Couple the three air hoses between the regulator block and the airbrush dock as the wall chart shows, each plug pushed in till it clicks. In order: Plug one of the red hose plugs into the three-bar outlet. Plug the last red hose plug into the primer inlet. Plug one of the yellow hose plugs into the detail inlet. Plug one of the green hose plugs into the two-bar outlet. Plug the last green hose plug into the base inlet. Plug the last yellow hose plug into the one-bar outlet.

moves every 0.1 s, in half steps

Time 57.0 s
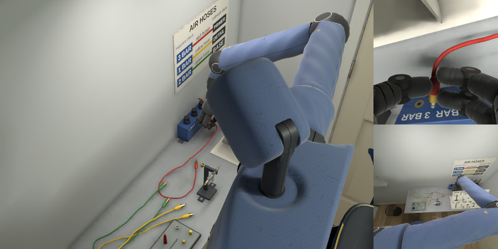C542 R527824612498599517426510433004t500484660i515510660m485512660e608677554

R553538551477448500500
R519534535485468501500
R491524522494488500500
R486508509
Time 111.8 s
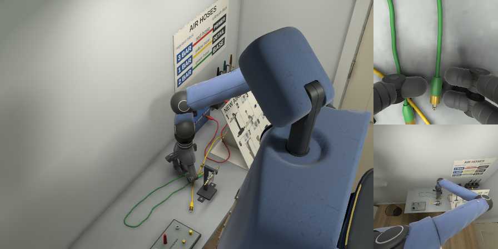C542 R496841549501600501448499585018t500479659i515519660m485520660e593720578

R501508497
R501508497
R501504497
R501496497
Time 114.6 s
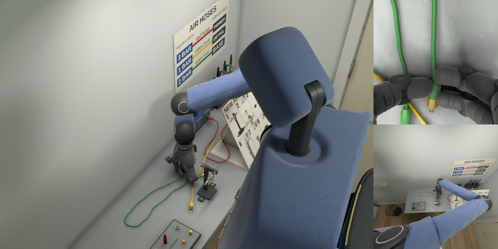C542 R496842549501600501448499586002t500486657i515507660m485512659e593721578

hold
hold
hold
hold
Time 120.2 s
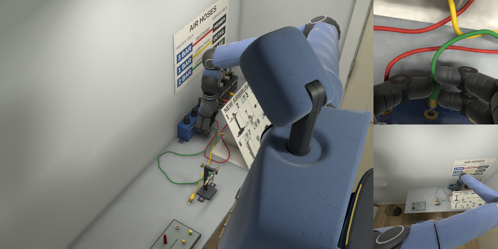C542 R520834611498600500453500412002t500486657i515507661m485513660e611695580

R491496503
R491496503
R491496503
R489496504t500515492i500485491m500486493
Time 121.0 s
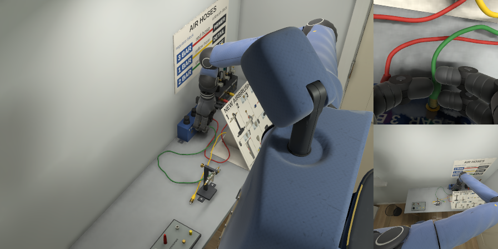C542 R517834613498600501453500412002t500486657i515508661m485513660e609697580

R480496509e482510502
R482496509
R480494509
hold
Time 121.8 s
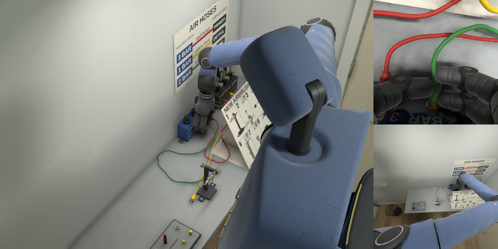C542 R516834613499600501453500412002t500486657i515508662m485513660e608697581

hold
hold
hold
R499496496501498502500
R501496496
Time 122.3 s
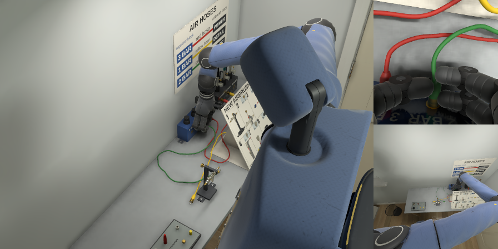C542 R517834613498600501454500411002t500486657i515508662m485513660e609697581

R499496498500500500500
R496496499
Rt500512492i500489491m500489493
Rt500502498i500502496m500499497
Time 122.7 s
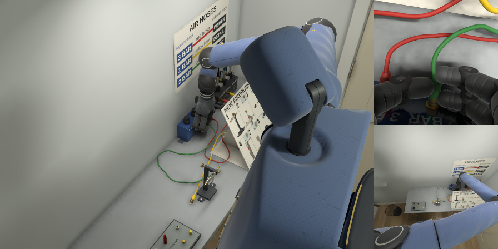C542 R517834613498600501453500411002t500486657i515508662m485513660e609697581

Rt500494501i500510498m500506500
Rt500493502i500510498m500507500
Rt500492502i500509498m500506500
Rt500496501i500505500m500503500
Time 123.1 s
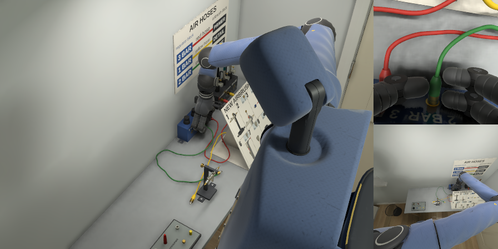C542 R516834614498600501454500411017t500480659i515519660m485519660e608697581

Rt500499500i500501500
hold
R503496497
R503492497
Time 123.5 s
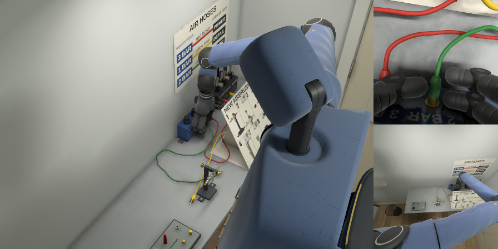C542 R516834614498600501454500411019t500479658i515520660m485520660e608697581

R507474491502502499500
R508454482504508501500
R505452462514526503500
R499460445522546507500
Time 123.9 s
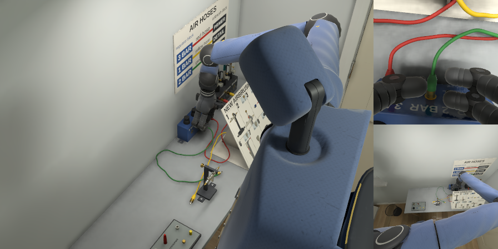C542 R517827610498600506446504416019t500479659i515520660m485520660e613691580

R492474431524558508500
R488482428523564511500
R488492426517566513500
R491496424514568514500
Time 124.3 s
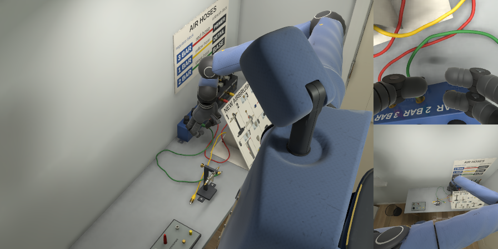C542 R515823596497597524415510449019t500479659i515520660m485520660e614690580

R498498424508570516500
R504496424502570518500
R509496424495568521500
R515496424490566521500
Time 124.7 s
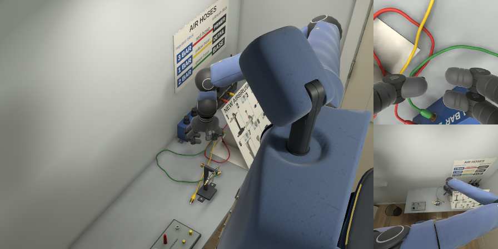C542 R515823581497596528400498497019t500479659i515520660m485520660e613694580

R518496427485566518500
R521500429480566514500
R520504433473566508500
R521508435468564501500
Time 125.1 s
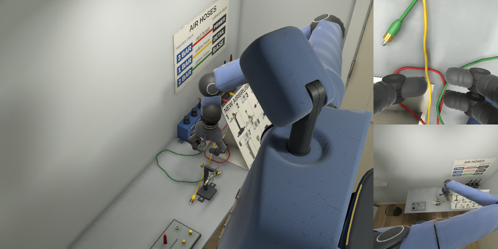C542 R519824566498599517411490545019t500479659i515520660m485520660e614693579

R520514437466562493500
R519524442465558487500
R519536453469546486500
R519544463477532489500e485524499
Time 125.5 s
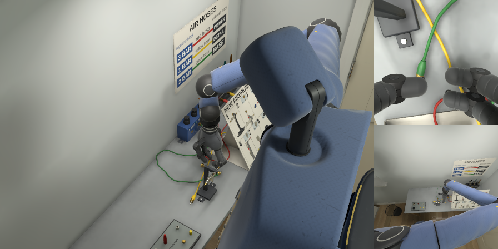C542 R523829554506600493437509577019t500479659i515520660m485520660e612697579

R517542477489516493500
R513532484495506498500
R510516492
hold
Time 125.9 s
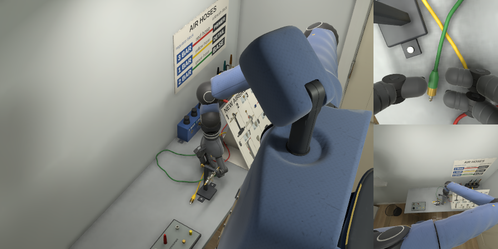C542 R525837550509599487443515581019t500479659i515520660m485520660e611700579

R501498497
hold
hold
R503502497503504501500
R504506494504510501500
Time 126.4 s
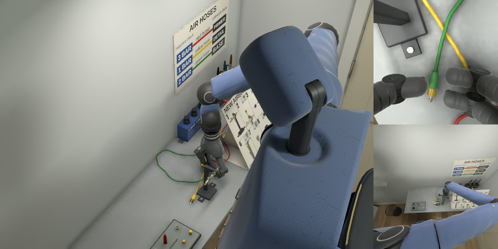C542 R526837550508599488444515581019t500479659i515520660m485520660e611700579

R504510492504512501500
R502510493503510503500
R502512495503506501500
R503512497
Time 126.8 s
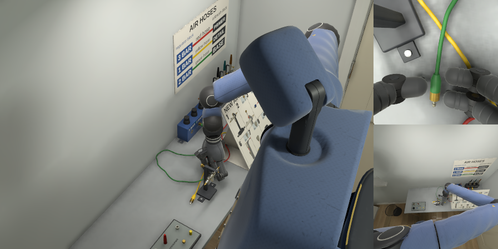C542 R526840549507599490449512585019t500479659i515520660m485520660e612701579

R501508497
hold
hold
Rt500505500i500497500m500496500
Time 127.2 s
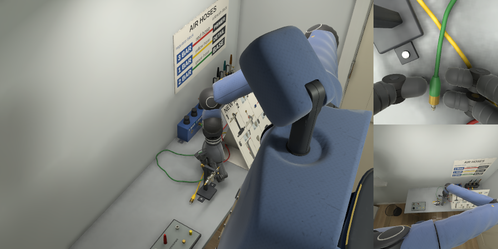C542 R526841549507599490450512585019t500479659i515520660m485520660e611702579

Ri500496500
Rt500505500m500495500
Rt500504500i500496500m500495500
Rt500503500i500496500m500495500
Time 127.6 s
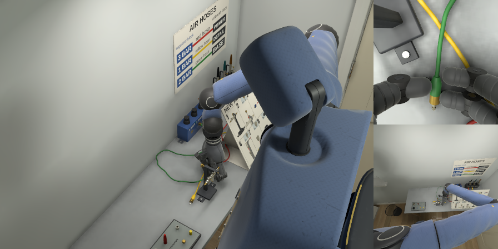C542 R526841549507599490450512585009t500484659i515516660m485515660e611702579

Rt500503500i500496500m500499500
Rt500498500i500495500m500501500
hold
Rt500500499i500501500m500499500
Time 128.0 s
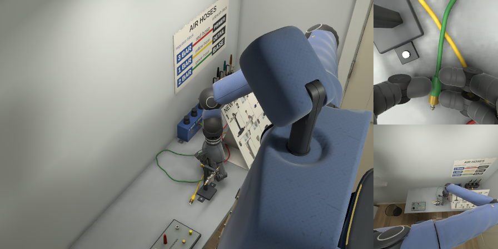C542 R526841549507599490450512585007t500484659i515512660m485515660e611702579

Rt500508496i500496497m500493497
Rt500516491i500491494m500488494
Ri500489494m500488493
Rt500515491m500487493
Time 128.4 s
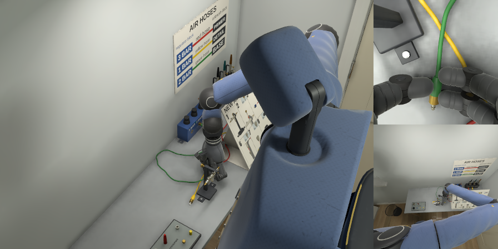C542 R526841549507599490450512585004t500486658i515512660m485514660e611702579

Rt500515491i500488493
Rt500516490m500486493
Ri500487492m500485492
hold
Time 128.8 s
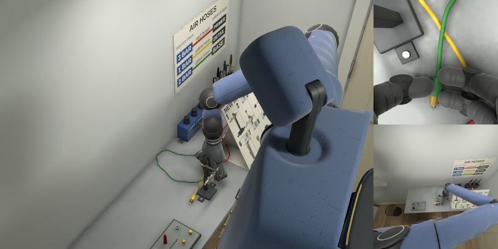C542 R526841549507599490450512585004t500486658i515512660m485514660e611702579

Rt500517489i500486492
hold
R499494498t500518488i500485491m500483491
R496478501501500502500
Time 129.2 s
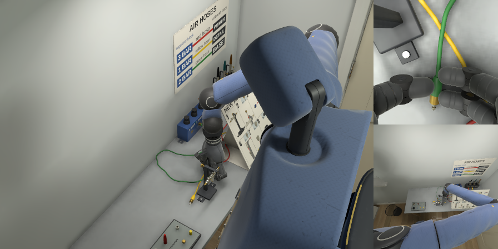C542 R526841549507599490450512585004t500487659i515512660m485514660e611702579

R491460512503498503500
R489444534510490505500t500519487i500484490m500482490
R485440557517482506500
R483446576524476506500
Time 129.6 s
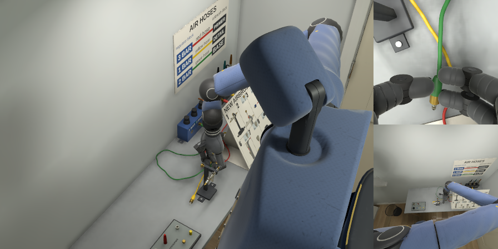C542 R524831557504600497444505582004t500487659i515512660m485514661e614695579

R481454588525472504500
R479466595525468497500
R477476600524466491500
R484486602523464487500
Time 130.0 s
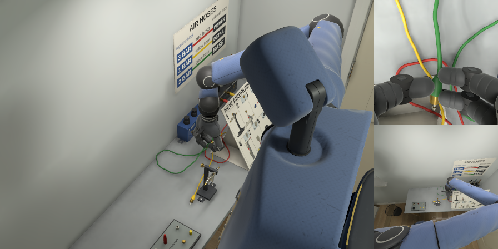C542 R519824578504599514426493567004t500487659i515512661m485514661e613693580

R490492602521460488500
R504492603518458491500
R518490602515456494500
R534492598514454497500
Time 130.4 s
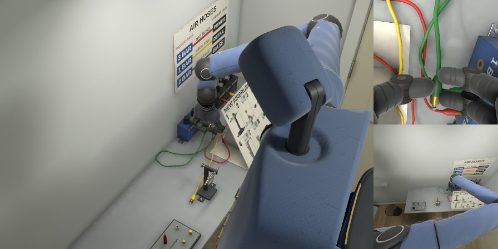C542 R520823600504596527409493541004t500487659i515512661m485514661e614692580

R544494597513452495500
R552496594510452492500
R553498593507454489500
R556498595505454485500
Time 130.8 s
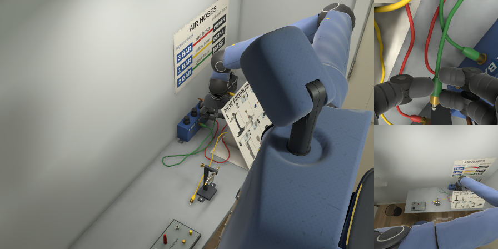C542 R530823621500594533400497508004t500487659i515512661m485514661e621681578

R555498593507452485500
R555496593507452485500
R555496593506454483500
R557494592504454482500
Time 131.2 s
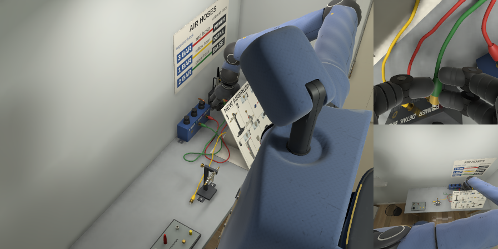C542 R541823641500593536404510474004t500487659i515512661m485514661e623676577

R558494589502452482500
R560496589496450484500
R564500587488448485500
R568506581478450487500
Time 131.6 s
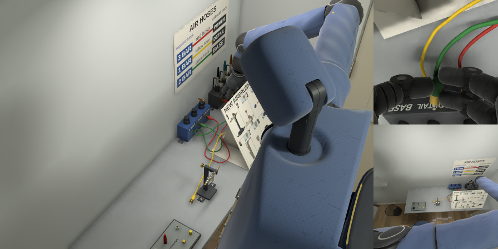C542 R554823660499595532421519441004t500487659i515512661m485514661e624675577

R569512573472452487500
R555516557471460491500
R537520537475472496500
R524522530478480497500e420592514
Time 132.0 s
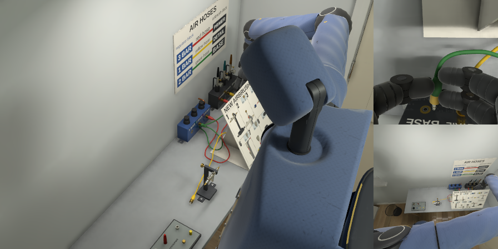C542 R566828672497599511442507419004t500487659i515512661m485514661e617688579

R515522524482484496500e403594514
R496518523489488498500
R483516513
R489506504
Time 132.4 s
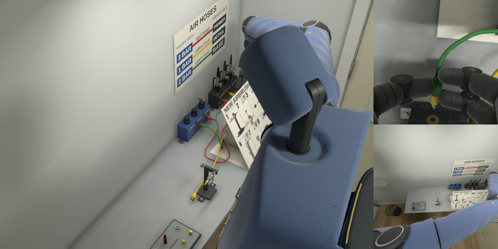C542 R566832677497600501449500414004t500487659i515512661m485514661e604700581

hold
R503494497
R503494497500500500500
hold
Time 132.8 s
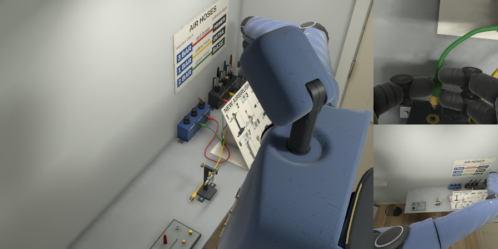C542 R566833677498600501449500414004t500487659i515512661m485514661e603701581

hold
R500498494
hold
hold
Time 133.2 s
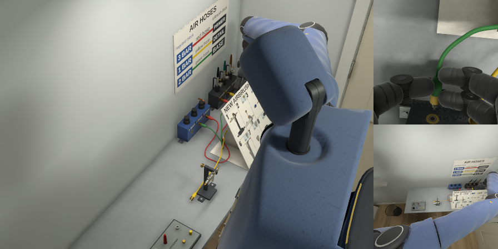C542 R565833677498600501449500414004t500487659i515512661m485514661e603701581

hold
R499496498
R496496499
R493498498
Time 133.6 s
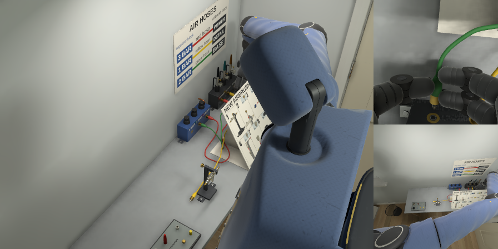C542 R565833678498600501449500414004t500487659i515512661m485514661e602702581

R493498498499500498500
R496498499
R496496499
R496496499
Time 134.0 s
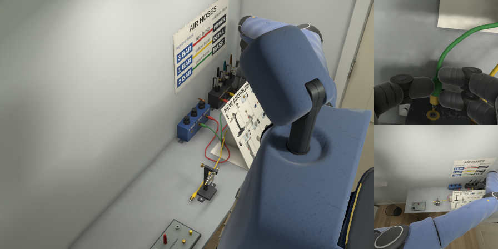C542 R563833679499600501449500414004t500487659i515512661m485514661e598704582

R492496501
R492496501
R492496501
R494494500
